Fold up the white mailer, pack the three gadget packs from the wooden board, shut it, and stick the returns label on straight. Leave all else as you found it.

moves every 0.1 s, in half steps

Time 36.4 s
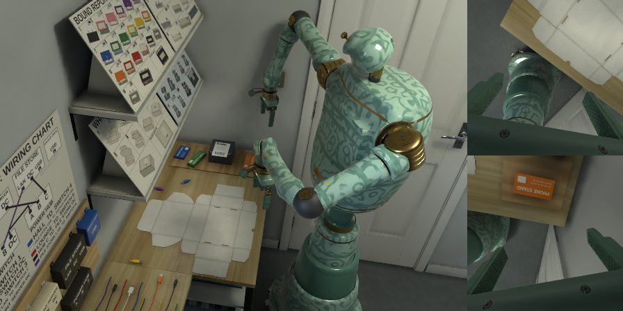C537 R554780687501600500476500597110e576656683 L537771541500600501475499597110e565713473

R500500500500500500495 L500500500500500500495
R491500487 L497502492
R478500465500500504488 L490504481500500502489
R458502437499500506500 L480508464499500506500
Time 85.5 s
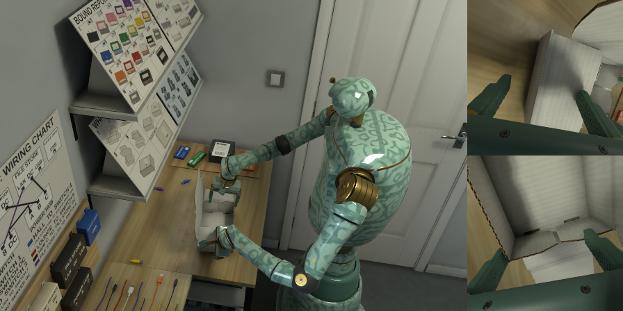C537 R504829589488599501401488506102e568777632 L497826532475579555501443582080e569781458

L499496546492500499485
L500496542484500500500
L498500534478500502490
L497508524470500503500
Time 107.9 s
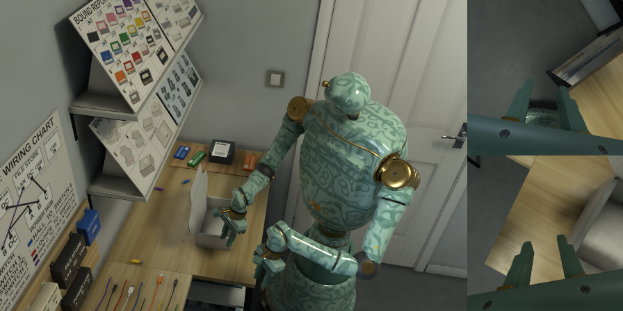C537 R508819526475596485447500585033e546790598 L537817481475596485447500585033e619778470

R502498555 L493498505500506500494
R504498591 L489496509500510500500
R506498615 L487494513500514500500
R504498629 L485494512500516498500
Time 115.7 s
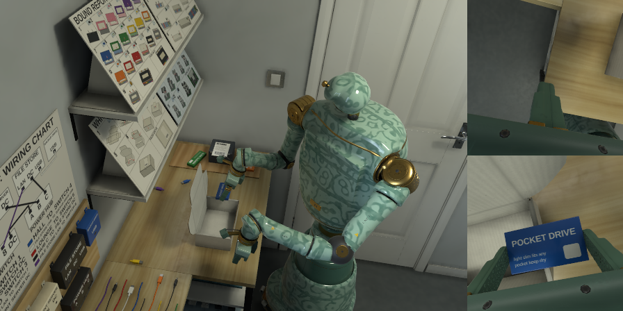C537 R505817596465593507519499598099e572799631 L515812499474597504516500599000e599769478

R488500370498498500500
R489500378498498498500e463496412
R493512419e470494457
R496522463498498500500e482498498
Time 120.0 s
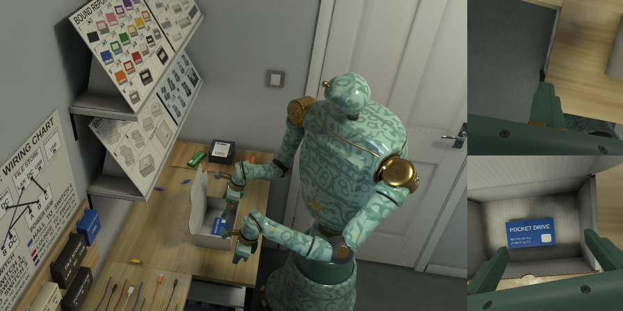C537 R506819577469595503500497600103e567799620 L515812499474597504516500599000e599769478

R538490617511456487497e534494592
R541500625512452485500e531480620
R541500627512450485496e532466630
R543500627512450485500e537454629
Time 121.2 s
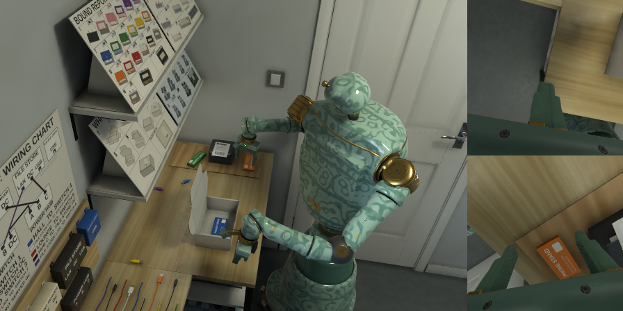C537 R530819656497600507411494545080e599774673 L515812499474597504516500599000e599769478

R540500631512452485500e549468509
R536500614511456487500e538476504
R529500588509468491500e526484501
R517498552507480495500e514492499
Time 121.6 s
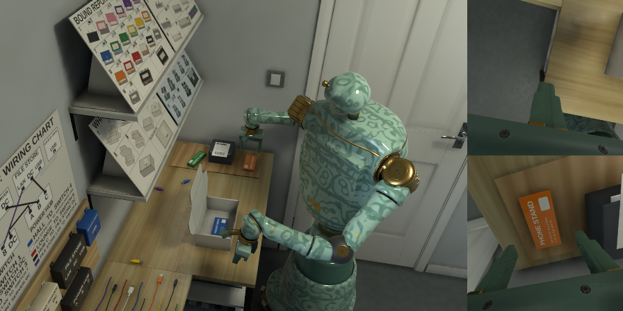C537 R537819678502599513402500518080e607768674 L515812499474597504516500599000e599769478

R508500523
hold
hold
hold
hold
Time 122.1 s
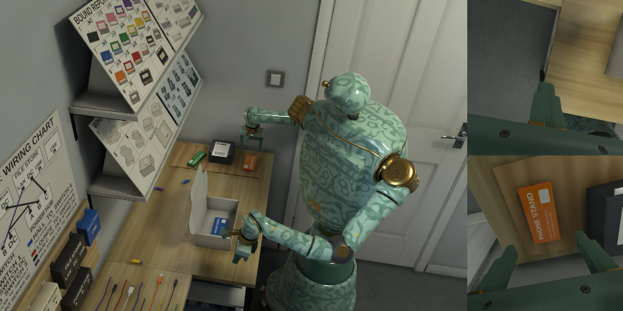C537 R537819679502599514401500516080e608768674 L515812499474597504516500599000e599769478

R500514498
R502534496500502500496
R504558496
R504572496502502500500
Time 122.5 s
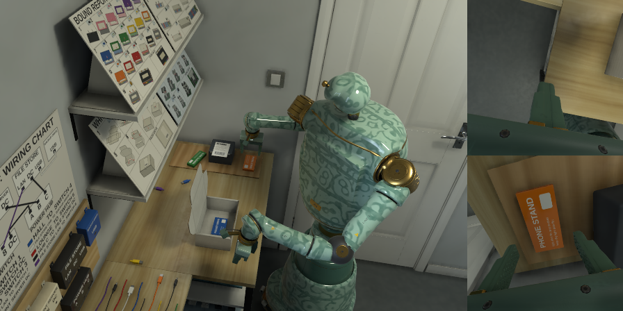C537 R538828678503599514402500517076e608772671 L515812499474597504516500599000e599769478

R504574498e500538460
R502564498500500500497e500532466
R500550500
R500534500
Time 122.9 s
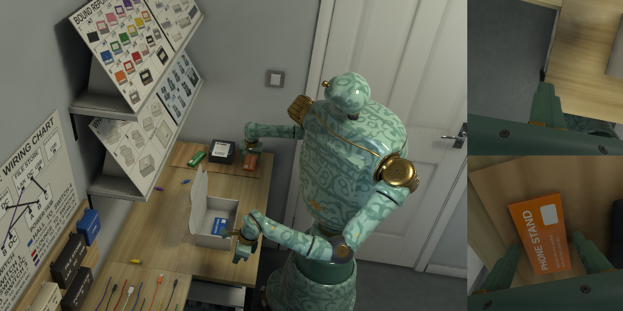C537 R538840678503599514402501518073e608778664 L515812499474597504516500599000e599769478

R500518500
hold
hold
R500498500500500502479
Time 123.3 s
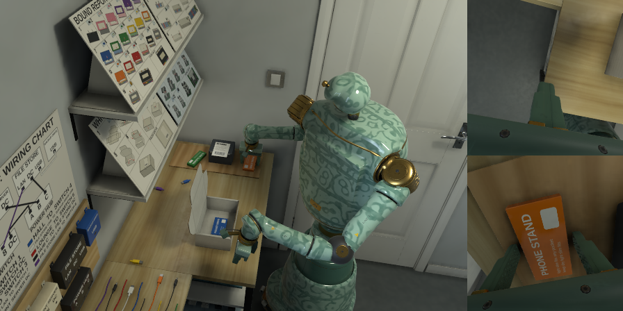C537 R538842678503599514402500518073e608779664 L515812499474597504516500599000e599769478

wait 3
R502500500
R502500500500500500491
hold
hold
R500478500
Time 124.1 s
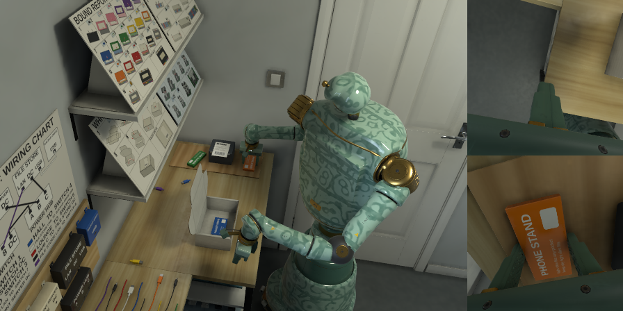C537 R538842678502599514402500518057e608779664 L515812499474597504516500599000e599769478

R500454500
R500424500
R500408496e500466536
R496410481500500498500e492466539
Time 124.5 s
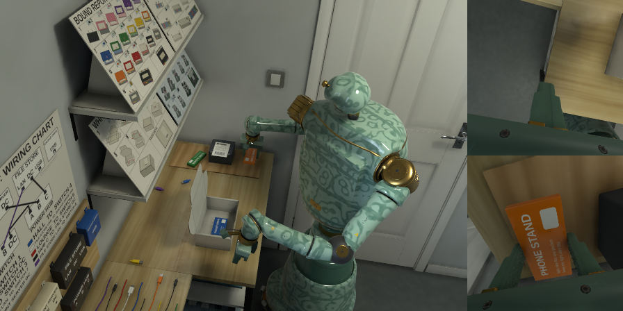C537 R538828678502599514402499518057e609773669 L515812499474597504516500599000e599769478

R488426461
R477452429
R468476402
R460492383e414498531
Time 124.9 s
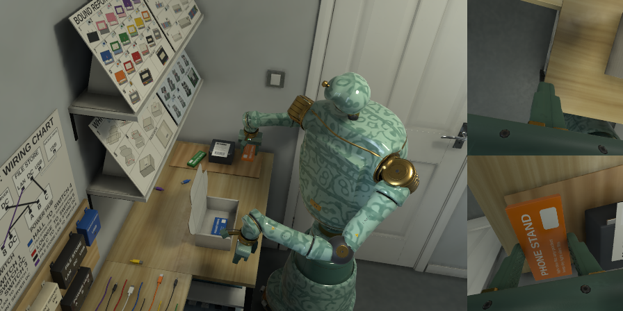C537 R534817665502599515402500518057e601768677 L515812499474597504516500599000e599769478

R457498373e393504525
R458500369496498500500e372502516
R458500369e357500505
R458500369e347498486
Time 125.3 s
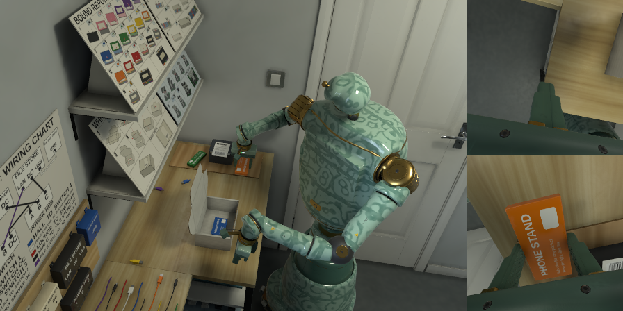C537 R526817641503599515401500517057e575768680 L515812499474597504516500599000e599769478

R459500371e347500464
R459500373e361510441
R457498373e380524417
R457498371e396528402
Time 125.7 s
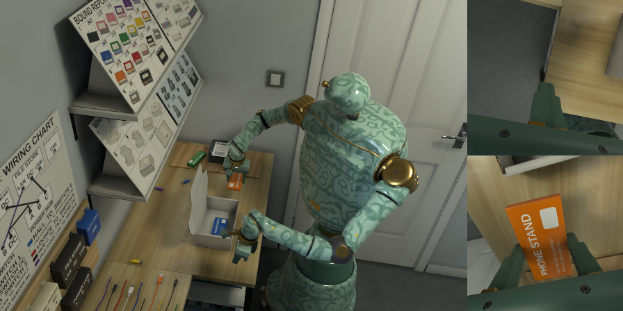C537 R518818615503599515401500517057e546770669 L515812499474597504516500599000e599769478

R458498369e405522393
R457498371498498500500e413510388
R457498371e422500385
R457500371e438500381
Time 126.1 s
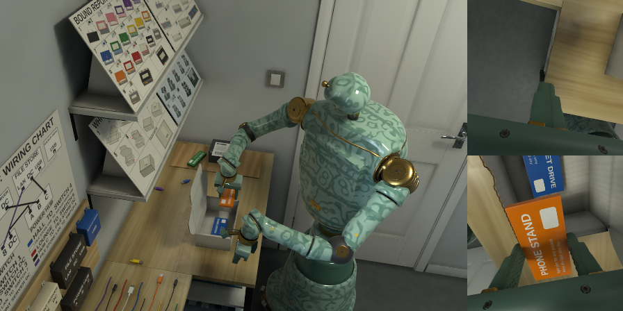C537 R508818585503599515401501515057e527773645 L515812499474597504516500599000e599769478

R459502377
R471510414
R487520456
R495516487
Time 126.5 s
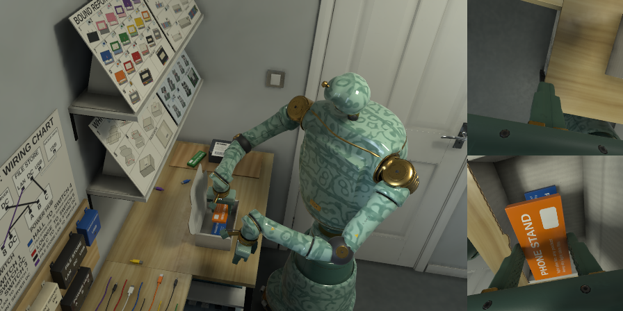C537 R503820567503599515401501515057e523775627 L515812498474597504516500599000e599769478

R498506498
hold
hold
R500516500
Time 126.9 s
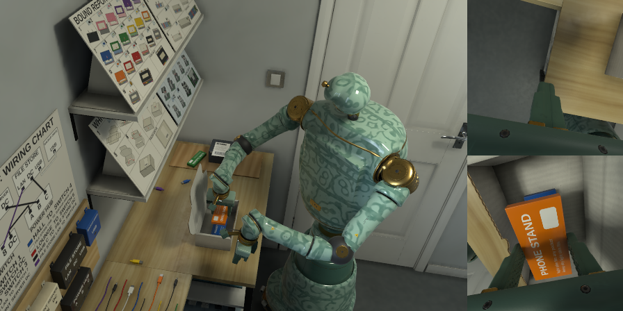C537 R502821566502599514401500515057e523775627 L515812499474597504516500599000e599769478

R498536500
R496558500
R496570502e536534488
R496564502
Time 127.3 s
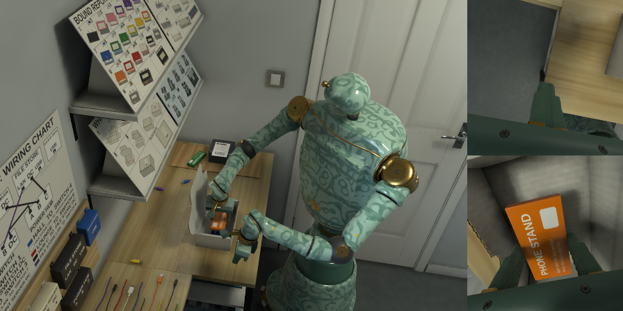C537 R501833566503599515401501515057e529781625 L515812499474597504516500599000e599769478

R498548502
R498528502
R500516500
R500506500
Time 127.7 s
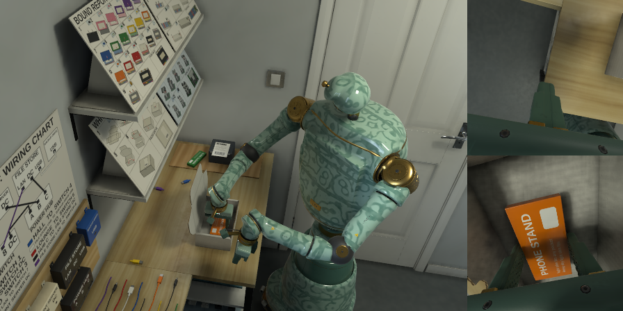C537 R501840566502599515401500515057e531783624 L515812499474597504516500599000e599769478

hold
hold
R500500500500500500500
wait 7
R500498500500500500510
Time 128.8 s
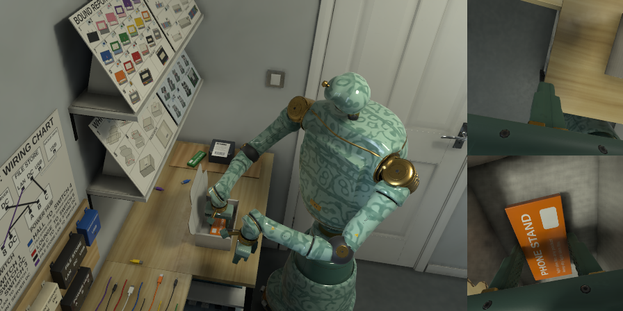C537 R501840566502599515401500515057e531783624 L515812499474597504516500599000e599769478

R500500500
R502502500500500500510
hold
R502498500
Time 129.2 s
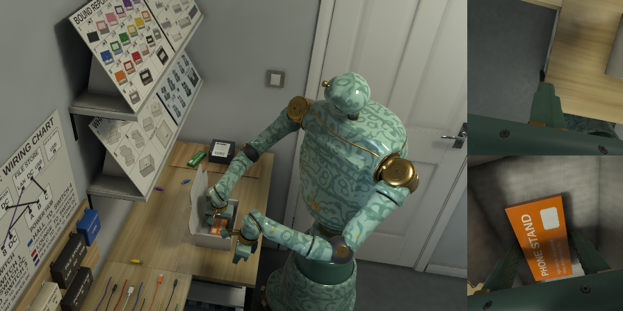C537 R501840566502599515401500515069e531783624 L515812499474597504516500599000e599769478

R502468500
R506428501
R509408511498502500500
R513410530
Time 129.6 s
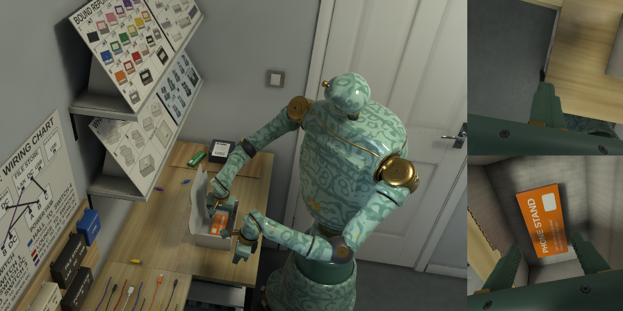C537 R502828567501599514401499516069e528780627 L515812499474597504516500599000e599769478

R516434560498502500500
R519462590496504500500
R522482615496506500500e529472620
R525492627496506500500e547468628
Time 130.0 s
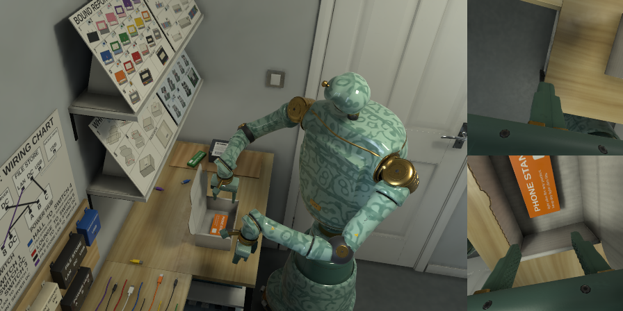C537 R505819584501599511402499519069e528773646 L515812499474597504516500599000e599769478

R524496631496506502500e556454631
R522498631496506502500e561434629
R515496624494506501500e560420615
R504498615494506501500e559422593
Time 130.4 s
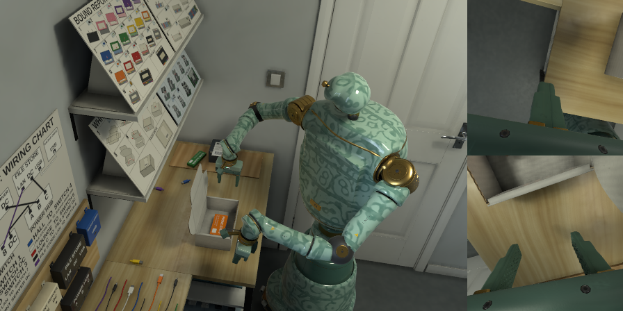C537 R509818614500600505403499524069e540760673 L515812499474597504516500599000e599769478

R491500608494506501500e567446569
R474502610494506503500e580482547
R459504616494508503500e581510529
R447506621494512503500e563520513
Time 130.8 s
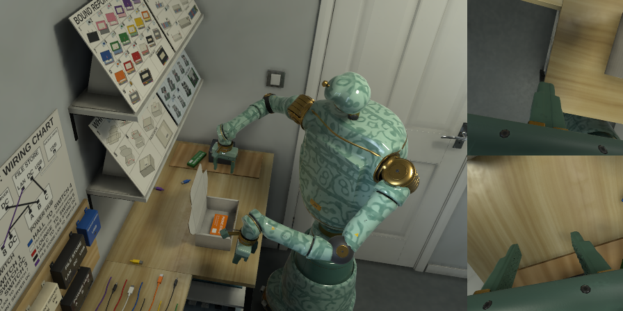C537 R502819637499600499404499529069e556755684 L515812499474597504516500599000e599769478

R439508618492512503500e540520502
R437508616492512503500e519518496
R435508616492512503495
R436508614491512505500
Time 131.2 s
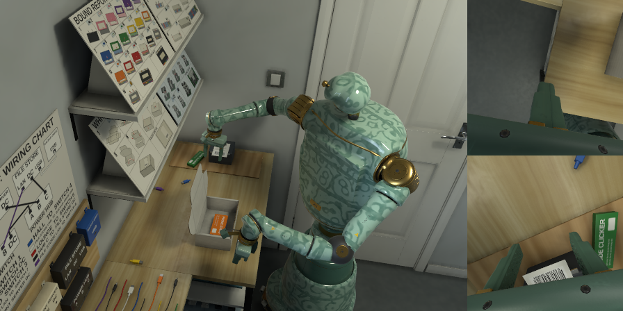C537 R489820661497600492407500537064e561758684 L515812499474597504516500599000e599769478

R436508614491512505500
R436508614491512505500
R440508606492510503500
R455506584494508503500
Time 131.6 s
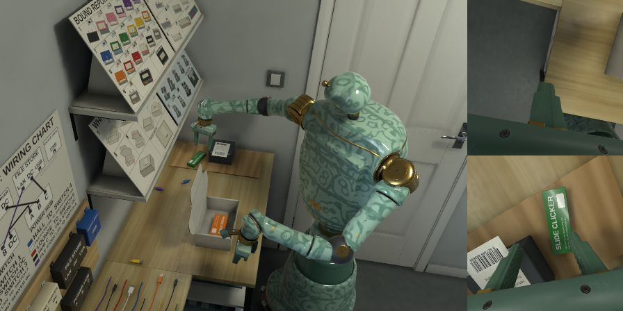C537 R476822684494599485410501544064e551757681 L515812499474597504516500599000e599769478

R470504555498506504500
R487502527500504502500
hold
hold
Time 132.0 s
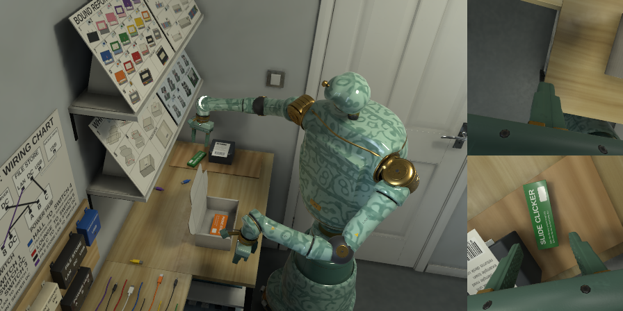C537 R473822689492598484411500546064e546756679 L515812499474597504516500599000e599769478

hold
R500500498
hold
R498500496
hold
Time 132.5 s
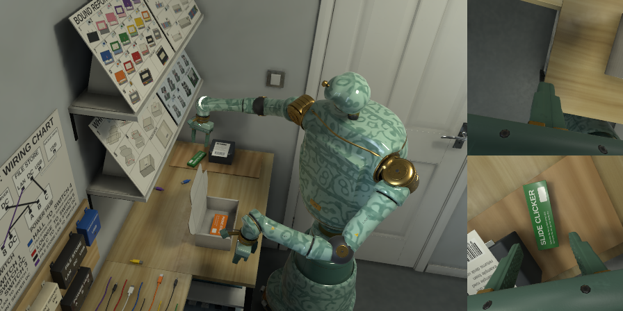C537 R473822689492598485411500546064e546756679 L515812499474597504516500599000e599769478

hold
hold
R497510492
R492524481500502500496
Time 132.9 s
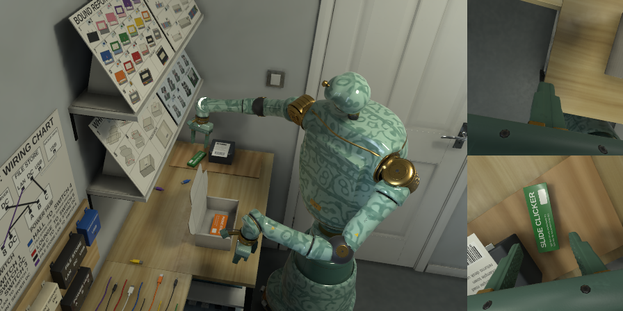C537 R472824687492598484411500546061e545756678 L515812499474597504516500599000e599769478

R489546473
R489562473
R490564479
R493558489500502500496
